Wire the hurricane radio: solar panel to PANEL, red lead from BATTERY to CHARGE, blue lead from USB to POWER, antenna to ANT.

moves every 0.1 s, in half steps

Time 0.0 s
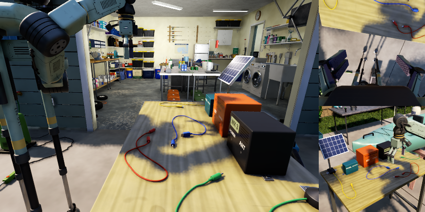C517 R467509450500600500511500401120e420491386

hold
B502498499
B507492496
B515484492
B522477488
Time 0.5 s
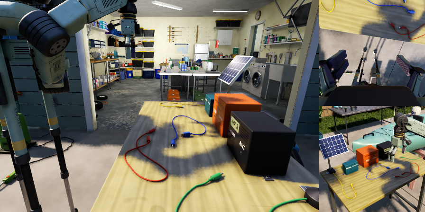C517 R471509444500600500510500400120e422490382

B529470485
B534465482
B538460480
B539458478
B538458479
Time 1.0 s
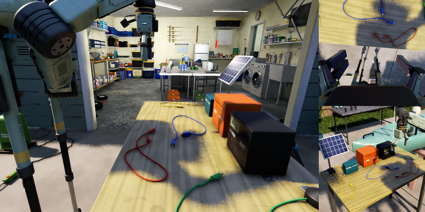C517 R491509416500600500503500400120e437491359

B537459479
B535462481
B531468483
B526474486
B518481490
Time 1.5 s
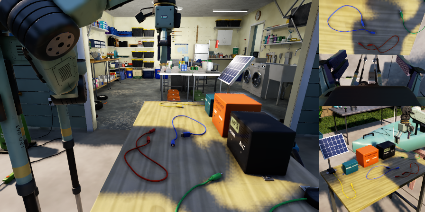C517 R505509392500600500497500400120e450491335

B511488494
hold
hold
hold
hold
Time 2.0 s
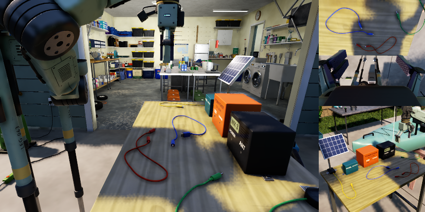C517 R508509388500600500496500400120e451491331

hold
hold
hold
R503508519500502500460
R509516541500502500460
R514528570500504500460
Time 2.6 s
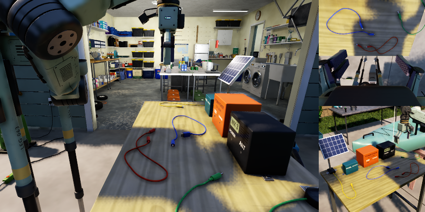C517 R508510391500600500495500400116e453490333

R519536588500506500460e541480532
R520542599500506500460e547478540
R520540599502506499460e563496540
R520542601502506499460e579512543
R520542603502506499462e587524550
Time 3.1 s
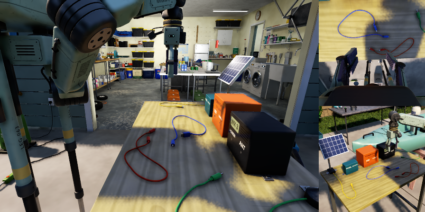C517 R513520416500600499490499401073e469487343

R520542599502506499500e583526555
R521542600502506499500
R520542599502506499500e571518566
R520542599502506499500e572528568
R519544597502506499500e563522573
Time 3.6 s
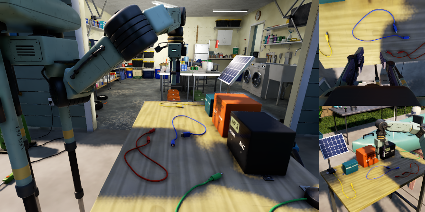C517 R518531441500600500484500401044e488493359

R520544599500506500500
R520544599502506499500
R521544600502506499500
R521546596502506499500
R522546598502506499500
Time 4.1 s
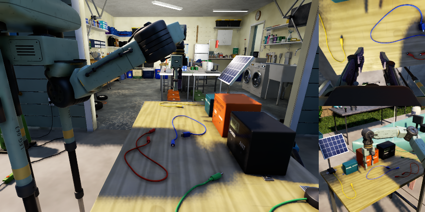C517 R523543467499600499479499402044e500496381

R521548596501506497500
R520548594501506497500
R521552596502506499500
R521552591502506499500
R518552582502506499500
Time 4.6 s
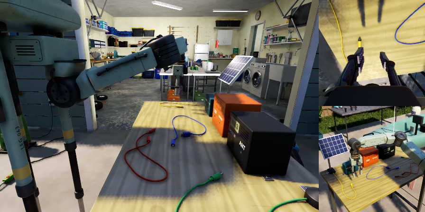C517 R528556491500600499474499403044e506502404

R515550567
R512540542502504499500
R507528521
R504514507
hold
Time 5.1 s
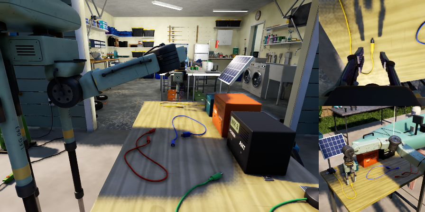C517 R530565502500600500471499404044e508508414

hold
hold
R497512499502502499484
R495526498502504499500
R496542497500506500500
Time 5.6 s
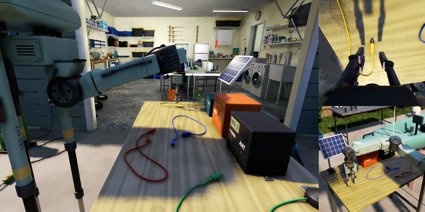C517 R529568502500600500470501405037e508509413

R499544498
R500538500500504500500
R498524501
R500512500
hold
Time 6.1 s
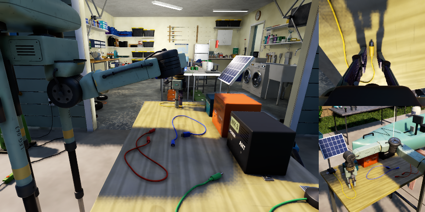C517 R529575501500600500467500406028e509512413

hold
R500500500500500500487
hold
hold
hold
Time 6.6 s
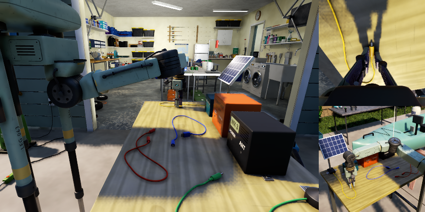C517 R529576501500600500467500406015e509512413

hold
R500502500
R500502500500500500485
R500502500
hold
hold
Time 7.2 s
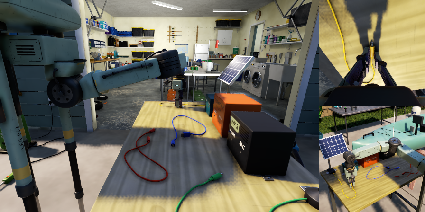C517 R529576501500600500467500406012e509512413

hold
hold
hold
hold
hold
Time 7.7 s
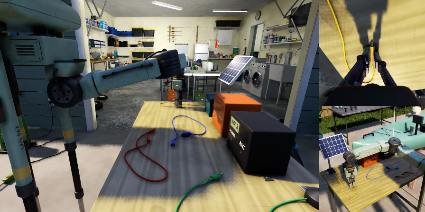C517 R529576501500600500467500406012e509512413

hold
R503482496500496500500
R509462491500492500500
R528444473500484500500
R547444453500478500500
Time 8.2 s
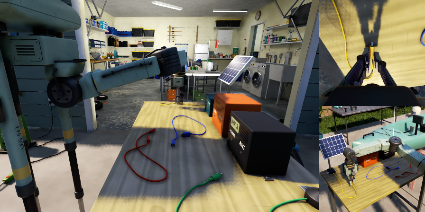C517 R531571500500600500471500404012e509510411

R567460440500474500500
R575484438500474500500
R579500445500476500500
R572510460499480498500
R552512478499488498500
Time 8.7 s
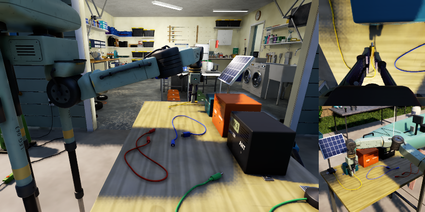C517 R550565485500600501494501400011e509511405

R534510491
R517504497
R506502499
hold
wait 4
R499500503
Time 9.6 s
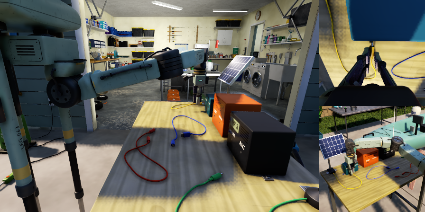C517 R555566484501600500496500400011e509512406

hold
hold
hold
R502500499
R506500499
R512500500
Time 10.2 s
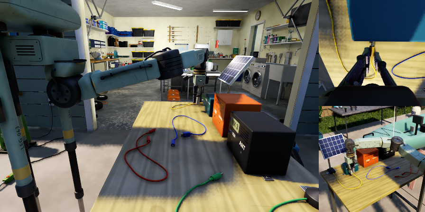C517 R555566484501600500496500400011e509512406

R513500499
R512500500
R511500499499500498500
R512502498
R512500498
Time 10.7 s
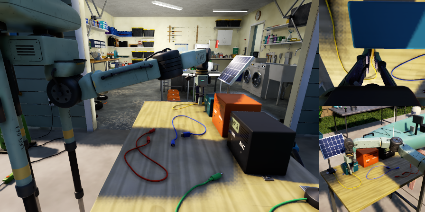C517 R558566484501600500496500400011e510513408

R512500498499500498500
R517500497
R519500497
R520500496500502496500
R525502495
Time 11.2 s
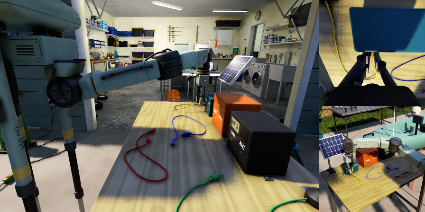C517 R559566484500600500496500400011e510513410

R527502494501502493500
hold
hold
R508500498
R499500498
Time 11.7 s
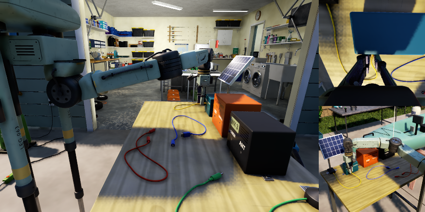C517 R560566484501600500496500400011e510513410

R497500499
hold
R499498498
hold
R499498498500500500512
hold
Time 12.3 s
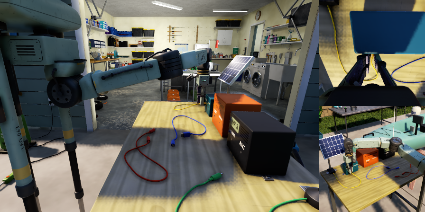C517 R560566484503600500496500400012e510513408

hold
hold
R500498500500500500520
R496480497
R487462489500496500500
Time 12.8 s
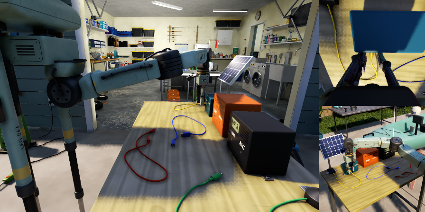C517 R560565484503600500496500400034e509512408

R465456467500484500500
R444460444500474500500
R428470428498470501500
R426480424499468503500e477476401
R424490421499468503500
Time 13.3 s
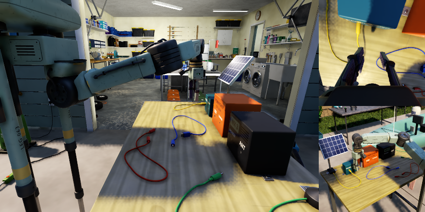C517 R548556472503600500514500401044e506505388

R425496423499468503500
R422498422499468503500
R424502421499468503500
R426504420499470503500
R425504418497468504500
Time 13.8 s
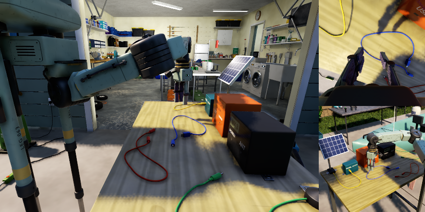C517 R527556450503600501544500410044e497505364

R427506422497468504500
R426508420499468503500
R427510422499468503500
R426512420499468503500
R427516422497468504500
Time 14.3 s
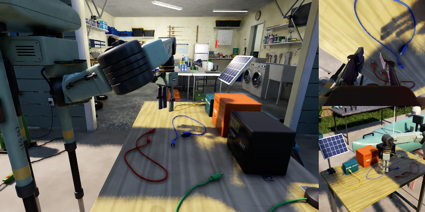C517 R508558429502600501567499426044e483511343

R430520422497470504500
R435524428499472503500e431536438
R447524442498476501500e441532451
R463524461498482501500
R479522479499488503500
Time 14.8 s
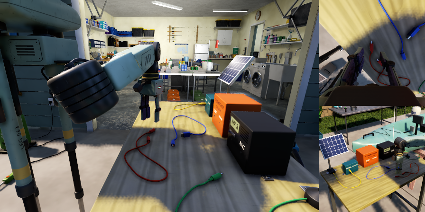C517 R493563413501600500582499443044e468520328

R493514492
hold
hold
hold
R500514500500500500484
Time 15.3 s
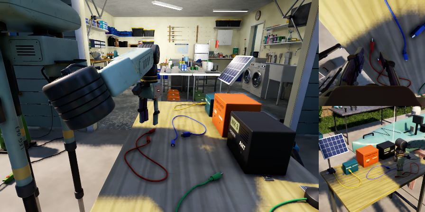C517 R493565412500600500583500445044e467522327

R502528499
R502542499
R500546500
R501540502
R501526502
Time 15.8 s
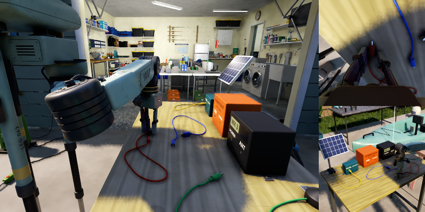C517 R493575412500600500583500445028e467527326

R500512500
hold
hold
R500500500500500500472
hold
hold
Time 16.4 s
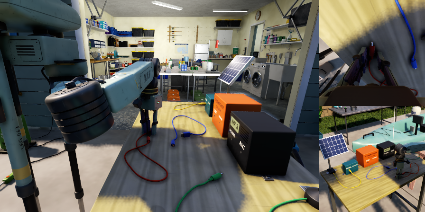C517 R493576412500600500583500445026e467528326

hold
hold
hold
hold
hold
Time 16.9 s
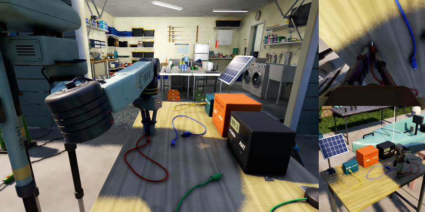C517 R493576412500600500583500445012e467528326

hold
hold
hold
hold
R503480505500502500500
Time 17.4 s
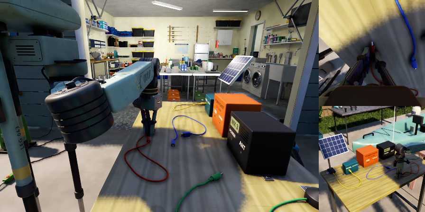C517 R493576412500600500583500445011e467528326

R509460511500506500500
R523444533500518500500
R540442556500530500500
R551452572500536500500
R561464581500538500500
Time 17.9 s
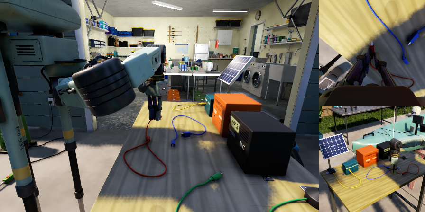C517 R500564423500600500571500430013e478516336

R563478581500538500500
R566484582502540499500
R568492581501538497500
R570496580501538497500e548472579
R573502578501538497500
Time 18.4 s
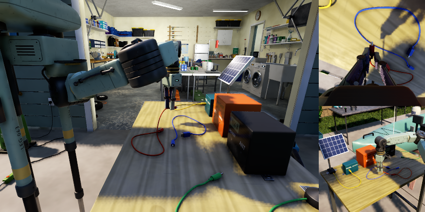C517 R517560443499600499544499410011e494507357

R575504577501540497500
R577508574501540497500
R579512568502538499500
R582516562502538499500
R587520557501536497500
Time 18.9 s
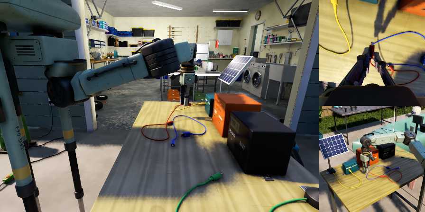C517 R537562462499600499510500401011e504507379

R583522543501528497500
R575522527501518497500
R557518512
R539512504
R518508499
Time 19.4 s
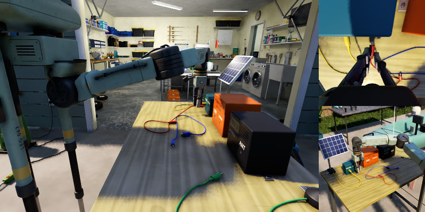C517 R553566469500600500496500400011e508510391

hold
hold
hold
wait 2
R502500499
R507500501
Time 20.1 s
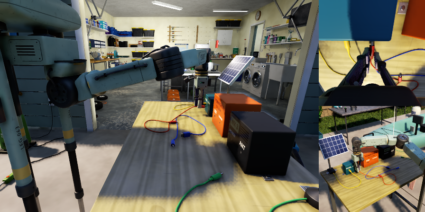C517 R554566469500600500496500400011e508511391

R512500500
R512502500
R511502499
R511500499501502497500
R513498499
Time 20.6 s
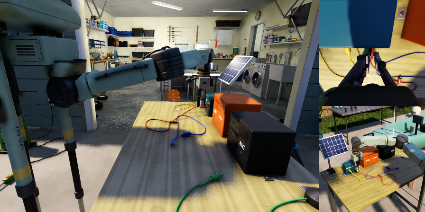C517 R557567469501600500496500400011e508511393

R513500499
R517500497
R519500497500500496500
R520500496
R522500495
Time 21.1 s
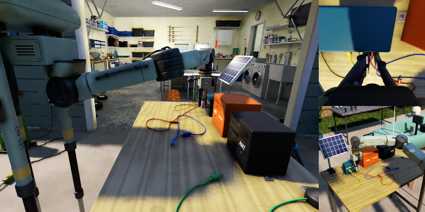C517 R559567469501600500496500400011e509512394

R522500495
hold
hold
R507500496
R499500498
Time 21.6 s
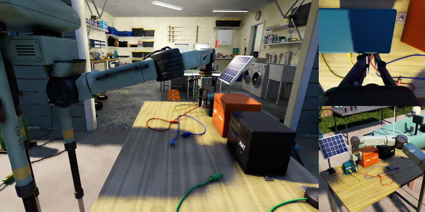C517 R559567469501600500496500400011e509512394

R497498499
hold
hold
R499498498499500498512
hold
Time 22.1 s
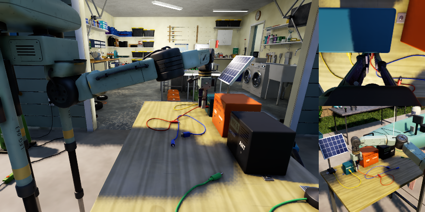C517 R559567469503600500496500400015e509511393

hold
hold
hold
hold
R497490499500500500521
R494470497
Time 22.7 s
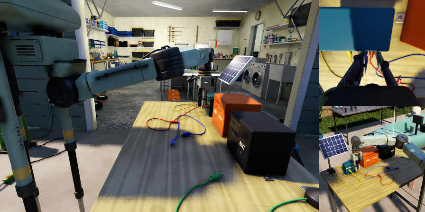C517 R558565469503600500496500400025e508511393

R476454486
R448450467501502502500
R424460449
R411476439499504503500
R410492436
